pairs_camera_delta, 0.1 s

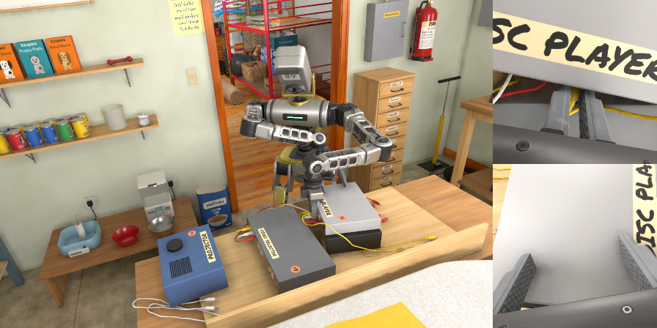R 361 94 1344, 29 93 -24, -94 23 -24, 87. L 257 184 1269, 10 88 47, 6 46 -88, 11. Base. Camera 897, -10 -88 -47

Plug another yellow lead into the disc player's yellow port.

R: position x=+0 y=+10 z=+8 rotation rx=+1.9 ry=+0.0 rz=+0.5 grip=+1 | L: position x=-1 y=+2 z=-1 grip=+14 | base forward=+0 left=+0 turn_left=+0.0
